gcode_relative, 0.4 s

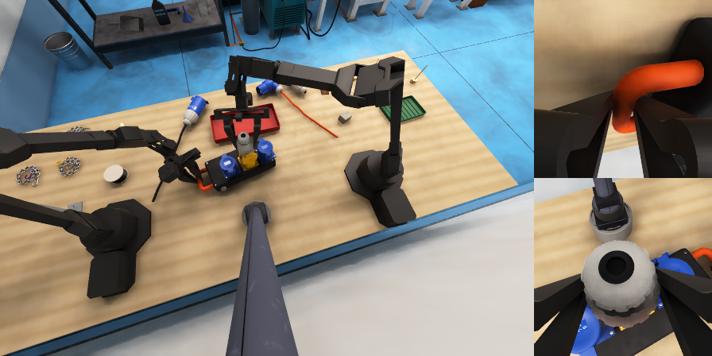R 190 -10 178, -65 12 -75, 20 98 -2, 49. L 172 182 29, -45 -37 -81, 26 -92 28, 14. Camera -105 -12 642, 35 -8 -93, -22 -98 0

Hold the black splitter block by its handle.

T1 G91 G1 X0.1 Y1.9 Z-2.0 A0.1 B-0.3 C3.5 S38.7
T2 G91 G1 X0.0 Y0.0 Z0.0 A0.0 B0.0 C0.0 S4.2
